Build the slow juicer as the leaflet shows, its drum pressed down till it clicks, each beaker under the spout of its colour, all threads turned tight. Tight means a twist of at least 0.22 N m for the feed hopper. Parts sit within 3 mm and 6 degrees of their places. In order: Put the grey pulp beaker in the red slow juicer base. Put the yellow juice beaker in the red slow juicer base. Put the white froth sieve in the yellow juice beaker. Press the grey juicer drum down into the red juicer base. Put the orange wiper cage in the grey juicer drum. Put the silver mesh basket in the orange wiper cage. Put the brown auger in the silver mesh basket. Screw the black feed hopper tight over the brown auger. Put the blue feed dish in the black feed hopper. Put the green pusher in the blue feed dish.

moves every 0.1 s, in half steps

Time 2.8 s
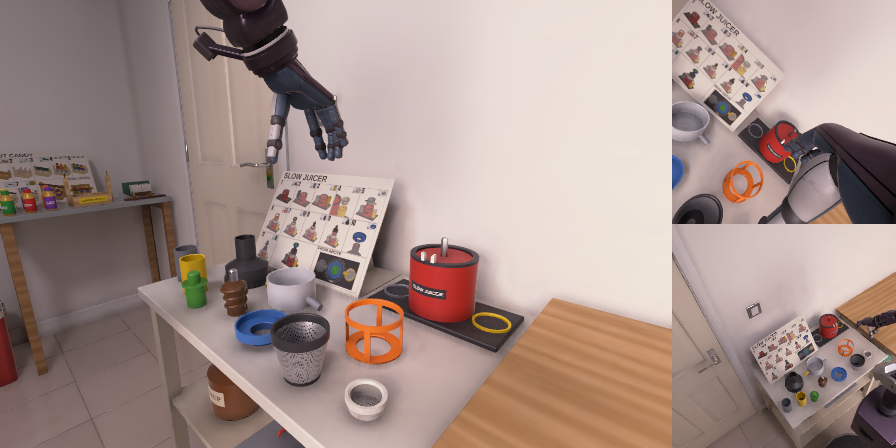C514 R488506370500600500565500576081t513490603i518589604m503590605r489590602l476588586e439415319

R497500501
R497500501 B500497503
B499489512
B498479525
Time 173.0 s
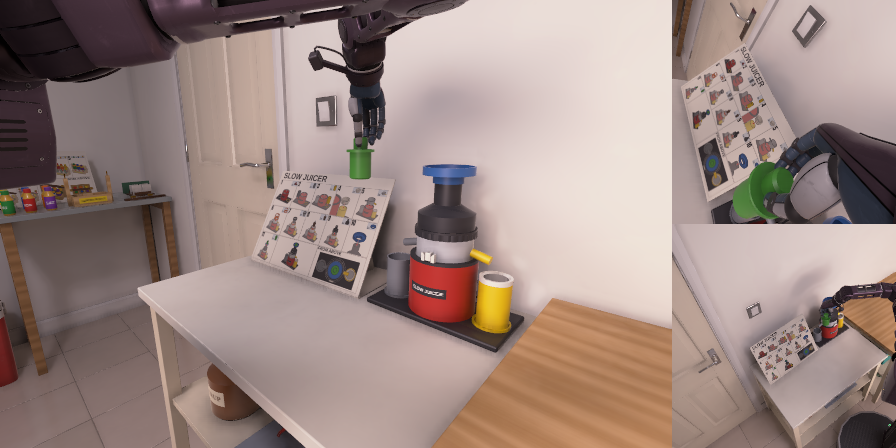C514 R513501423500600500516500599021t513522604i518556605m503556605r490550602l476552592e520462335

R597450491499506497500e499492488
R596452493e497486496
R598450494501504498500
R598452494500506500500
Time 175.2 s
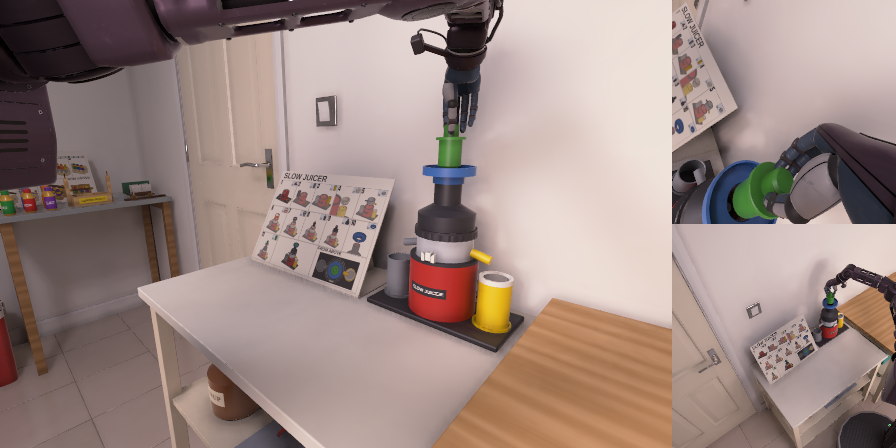C514 R553497421500600500523500597021t513522604i518556605m503556605r490550602l476552592e519461339

R495506497504500500500
R496508498
R498510499
R498510499
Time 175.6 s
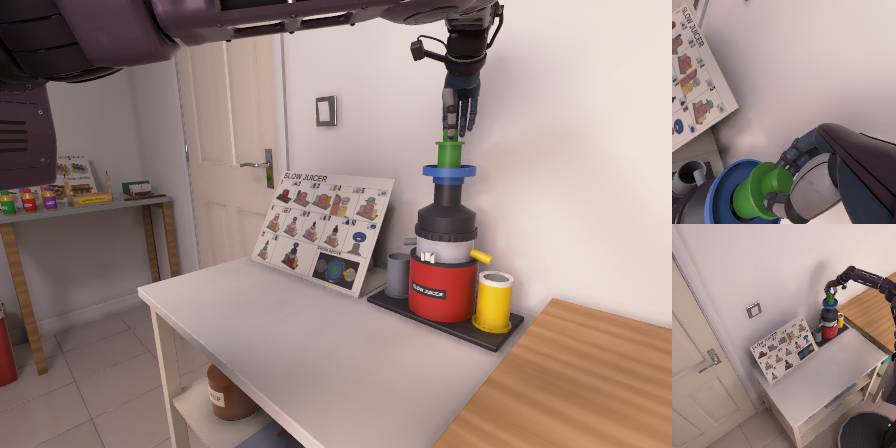C514 R553499421500600502523499597021t513522604i518556605m503556605r490550602l476552592e520463338

R496508498
R496508498
R496510498
R498510499
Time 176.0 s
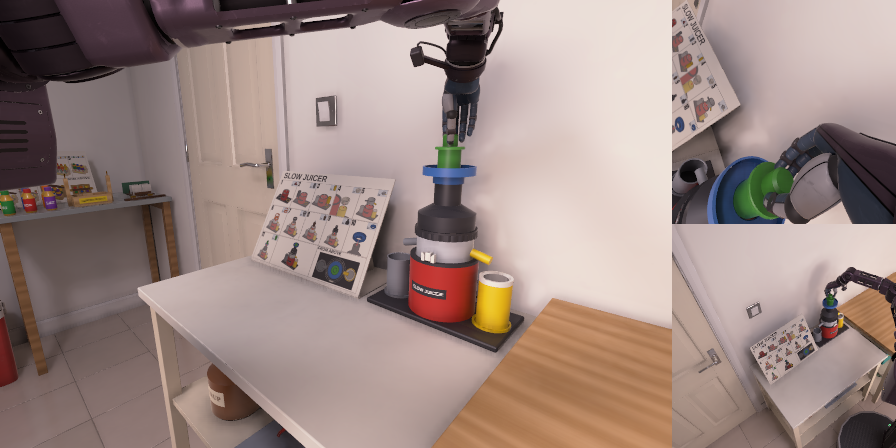C514 R553502420500600502523498597021t513522604i518556605m503556605r490550602l476552592e520464337

R498510499e501496503
R497510501
R496508500
R496508498
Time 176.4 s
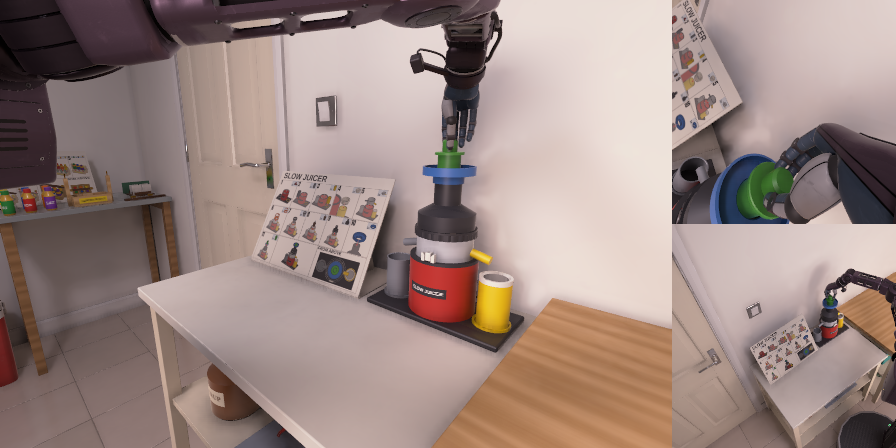C514 R553504421500600501523499597021t513522604i518556605m503556605r490550602l476552592e520463337

R496508498
R496510498
R498510499
R498510499
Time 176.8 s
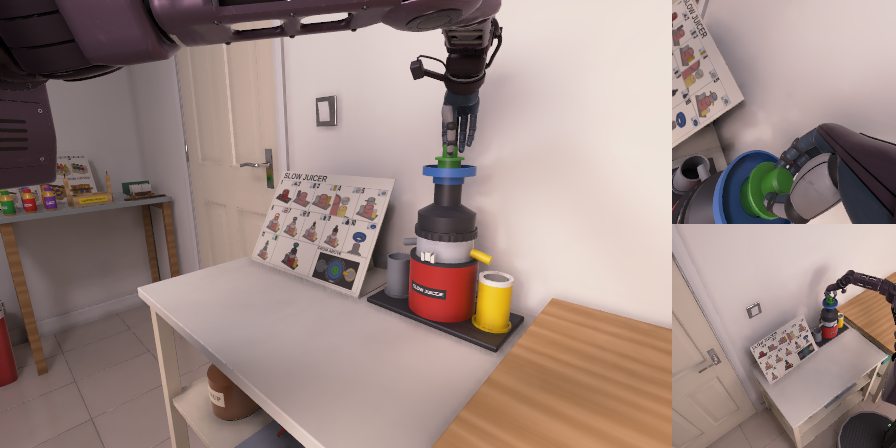C514 R553506420500600502523499597021t513522604i518556605m503556605r490550602l476552592e520464337

R496508500
R496508500
R496510498
R498510499
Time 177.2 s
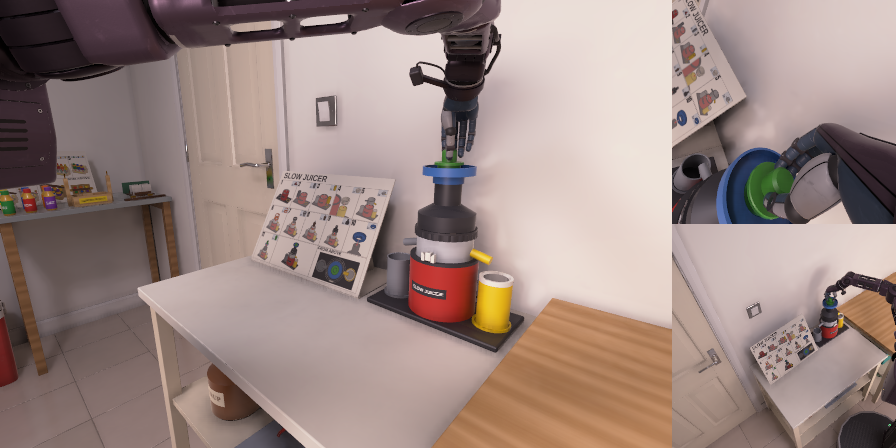C514 R553508421500600502523498597021t513522604i518556605m503556605r490550602l476552592e520465337

R498510499
R496508500
R496508498
R498510499
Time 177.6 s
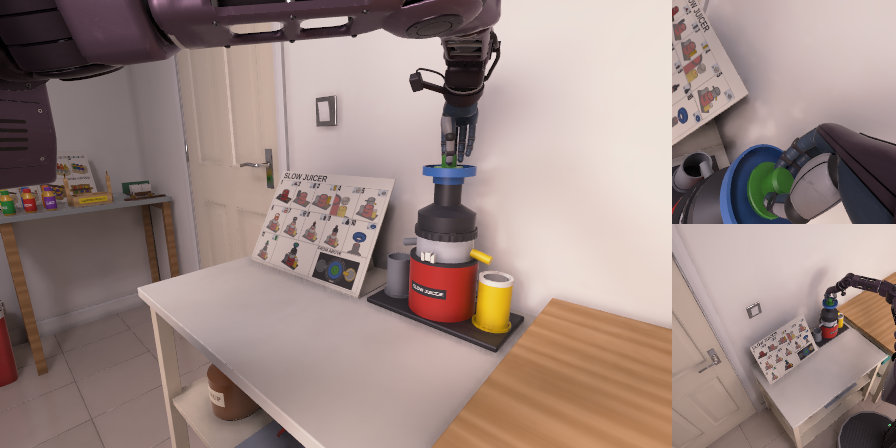C514 R553511421500600502523499597021t513522604i518556605m503556605r490550602l476552592e520466337

R498510499
R496508498
R496508498
R496510498
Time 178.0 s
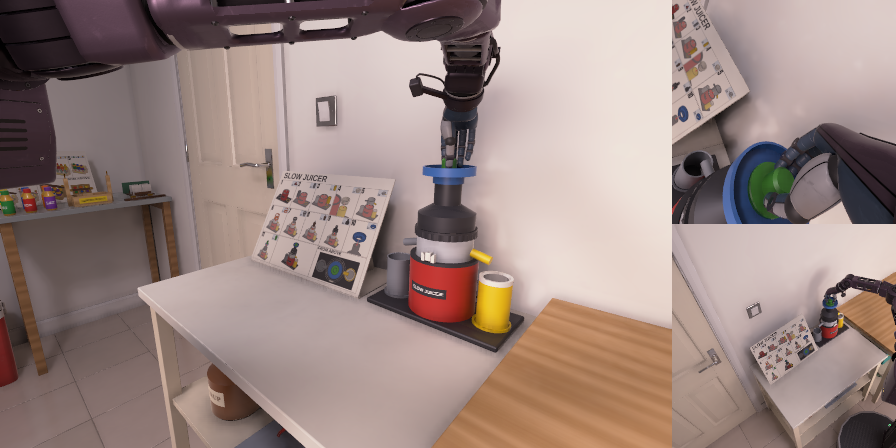C514 R553513421500600502523498597021t512522604i518556605m503556605r490550602l476552592e520466337

R498498499
hold
hold
hold
hold
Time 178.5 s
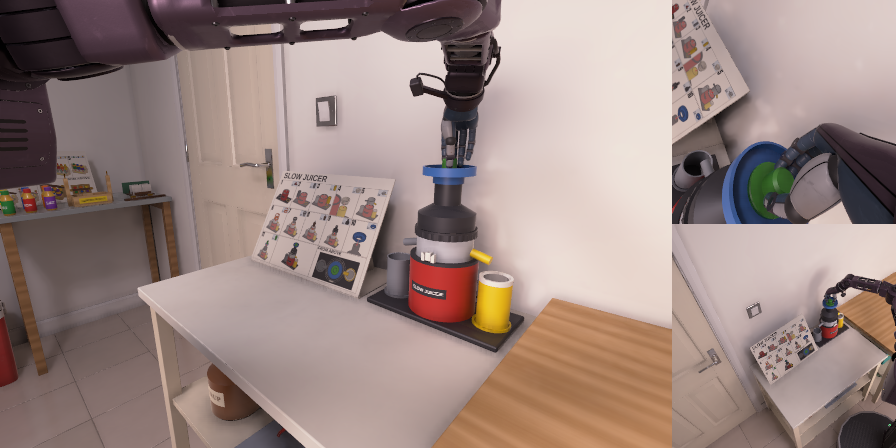C514 R553513421500600502523498597021t512522604i518556605m503556605r490550602l476552592e520466337

hold
Rt501510498i499493498m501496499
Rt500503500i500498500m500499500
Rt500499500i500501500m500501500r500501500l500501500
Rt500497500i500504500m500504500r500504500l500504500
Rt500495500i500506500m500506500r500507500l500507500
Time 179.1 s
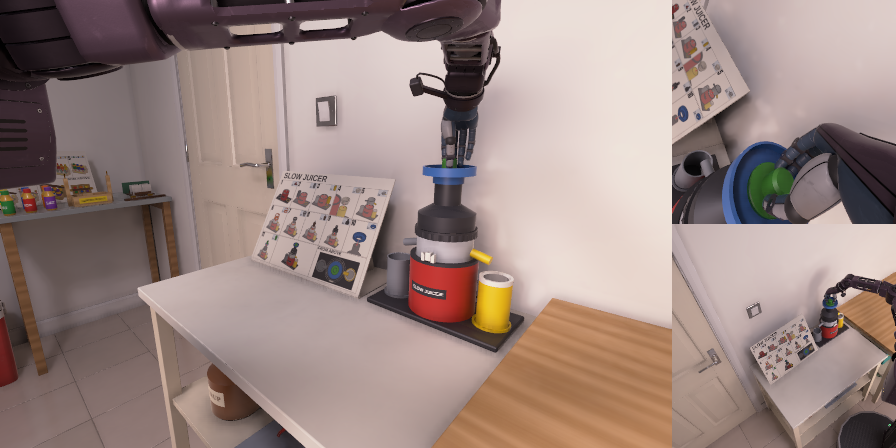C514 R553513420500600502523498597025t512520604i518558605m503558605r490551602l476553592e520466337

Rt500489500i500511500m500511500r500516500l500514500
R496498500t500491500i500508500m500508500l500512500
Rt501494500r500511500l501511499
Ri500501500m501501500
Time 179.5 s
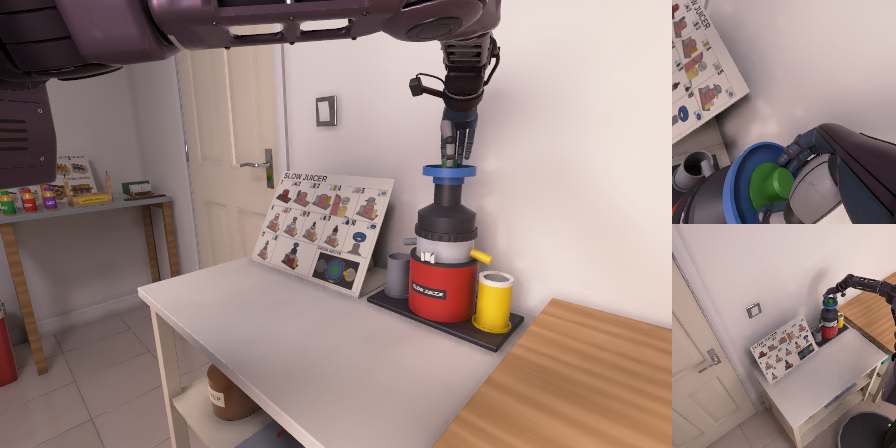C514 R553513421500600502523499597044t512511604i517568605m503567605r490566602l477567592e520466337

hold
R498494499l500501500
R498478499
R496460498t500494500i500507500m500507500r500507500l500505500
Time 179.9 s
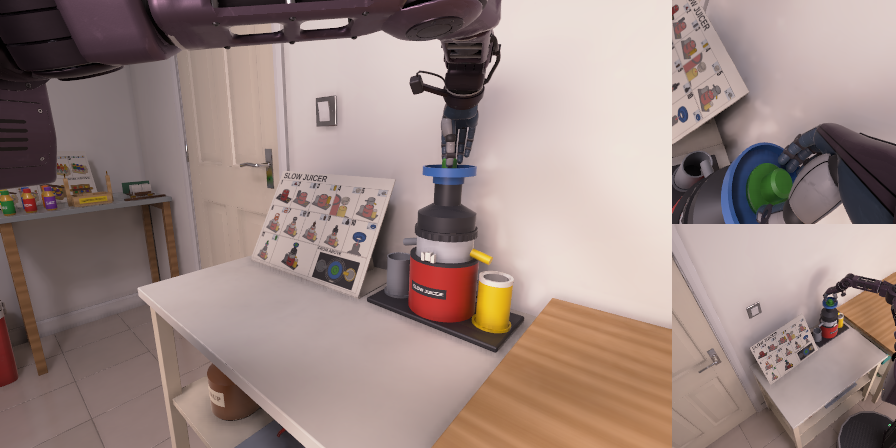C514 R553511421500600502523499597045t513510604i517568605m504567605r490568602l477570591e520466337

R491444495t500488500i500513500m500513500r500513500l500509499
R483440489498500499500
R464452473
R446466457498500499500l500503499
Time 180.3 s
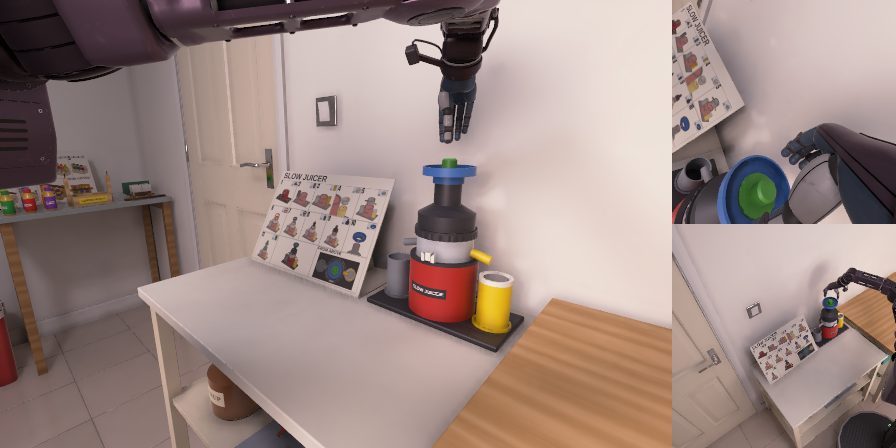C514 R550500418501600501523499597068t513499605i518580606m503580605r490580602l477579590e520464333

R433482446
R429494441497500501500
R430498444
R434500448
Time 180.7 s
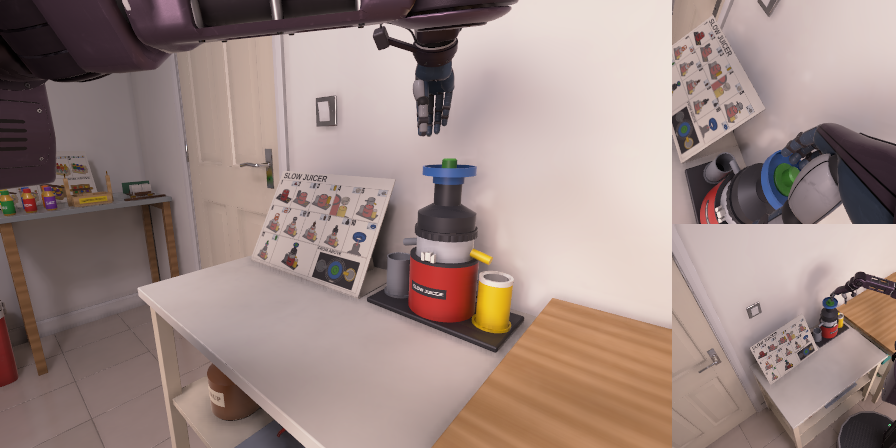C514 R536497406501600500523500597070t513498604i518581605m503580605r490581602l477581589e521470319

R450500461
R464502473
R480500487
hold
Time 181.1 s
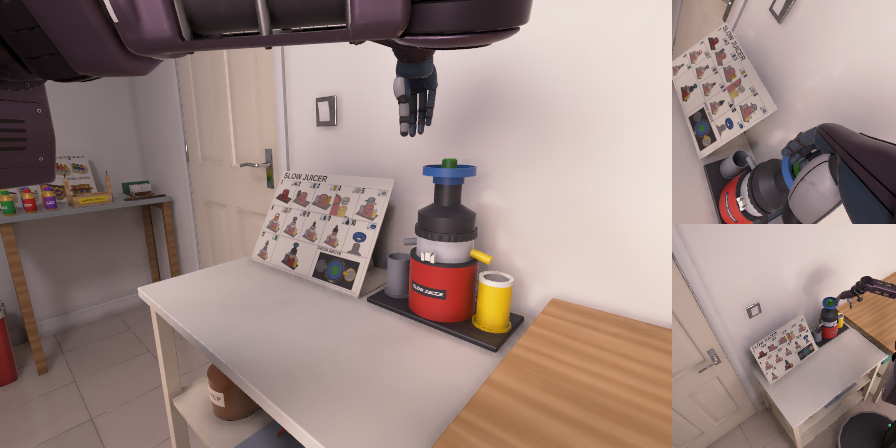C514 R528497399501600500523500597070t513498604i518581605m503580605r490581602l477581589e520474313

R497500501
hold
hold
hold
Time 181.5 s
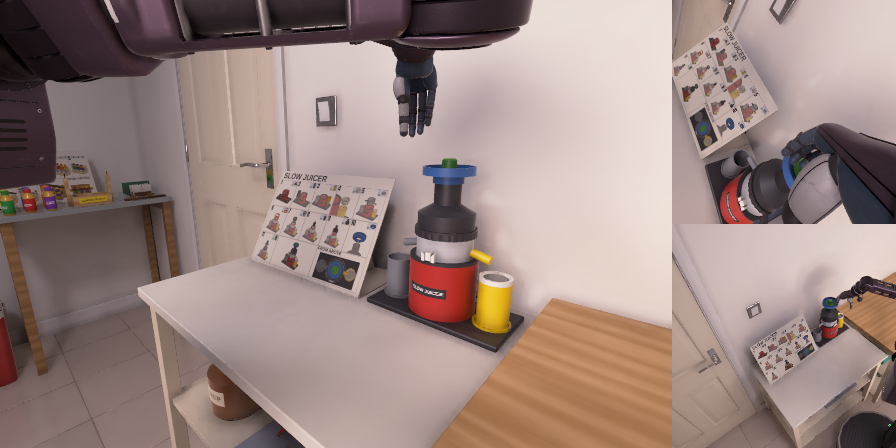C514 R528498399500600500523500597070t513498604i518581605m503580605r490581602l477581589e520474313

hold
hold
hold
hold
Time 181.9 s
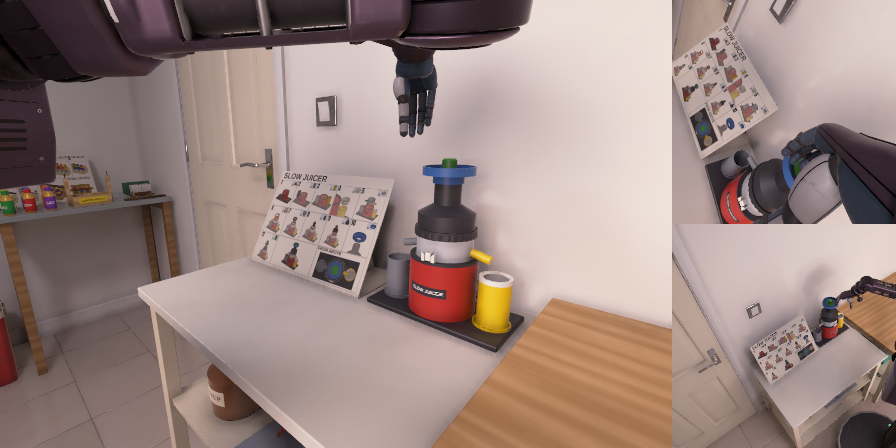C514 R528498399500600500523500597070t513498604i518581605m503580605r490581602l477581589e520474313

hold
hold
hold
hold
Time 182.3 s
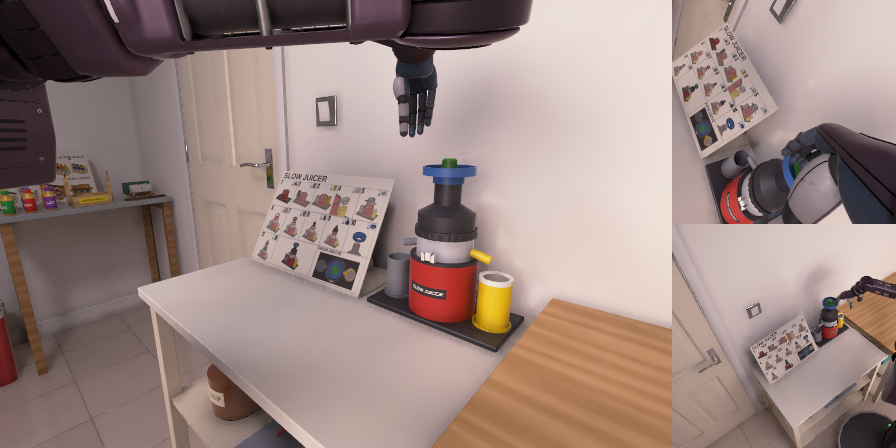C514 R528498399500600500523500597070t513498604i518581605m503580605r490581602l477581589e520474313

done
